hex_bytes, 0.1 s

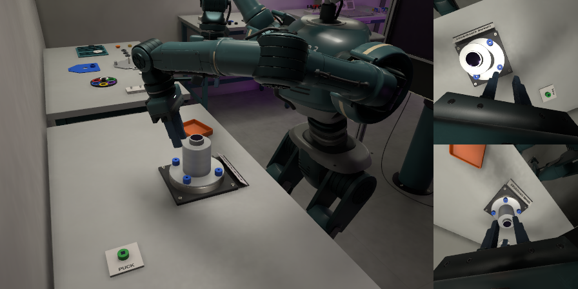R -12 334 898, -4 98 -19, 98 0 -18, 30. L -82 414 722, 28 96 -5, -17 0 -99, 30. Base. Camera 593, 1 51 86, 100 -2 0

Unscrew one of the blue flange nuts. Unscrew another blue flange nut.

7DF8398C68857CFA7FBA87F680080C7FA804815B92800800800
